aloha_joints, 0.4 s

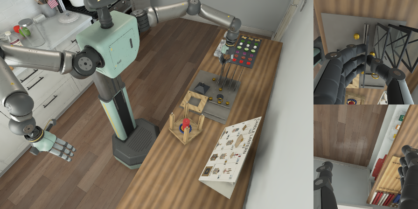R joints 40 138 -50 121 -71 30 67, 201 -592 424, 1 0 -100, 91 41 0, 126, tips 0 -75 145, 23 74 147, 0 74 147, -23 74 147. L joints 98 56 -121 56 -73 17 -83, 555 584 221, -1 0 -100, 99 11 -1, 0, tips 0 8 145, 23 -7 146, 0 -7 147, -23 -7 146. Torso joints 932. Base. Camera 798 -598 1188, -37 48 -80, 83 56 -6
[1.715, 0.980, -2.107, 0.969, -1.272, 0.296, -1.452, 0.00, 0.000, 0.008, 0.145, 0.023, -0.007, 0.146, 0.000, -0.007, 0.147, -0.023, -0.007, 0.146, 0.701, 2.415, -0.873, 2.114, -1.238, 0.524, 1.168, 1.00, 0.000, -0.075, 0.145, 0.023, 0.074, 0.147, 0.000, 0.074, 0.147, -0.023, 0.074, 0.147, 0.932, 0.000, 0.000, 0.000]

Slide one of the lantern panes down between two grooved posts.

[1.855, 1.009, -2.085, 1.242, -1.372, 0.236, -1.078, 0.00, 0.000, -0.016, 0.131, 0.023, 0.004, 0.140, 0.000, 0.008, 0.140, -0.023, 0.006, 0.140, 0.699, 2.414, -0.872, 2.112, -1.239, 0.525, 1.168, 1.00, 0.000, -0.075, 0.145, 0.023, 0.074, 0.147, 0.000, 0.074, 0.147, -0.023, 0.074, 0.147, 0.931, 0.000, 0.000, 0.000]
